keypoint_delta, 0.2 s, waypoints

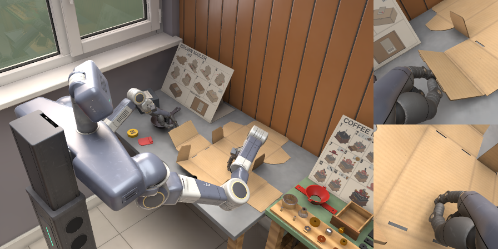R 242 1145 1142, 16 96 -25, -53 30 79, 0, tips 33 78 94, 29 110 122, 5 40 64, -10 38 59, -22 38 55. L -94 1114 1389, 11 97 -24, -83 -5 -56, 0, tips 33 -78 94, 28 -109 122, 6 -41 64, -10 -38 59, -22 -38 55. Base. Camera 1175, 0 61 79, 100 -1 0

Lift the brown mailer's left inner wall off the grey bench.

R498514503507495491507497491t500500500i498502499r500500500l500500500 L519495482499499500499499499t500500501i502500500m500500500r500500500l500500501 B500500500
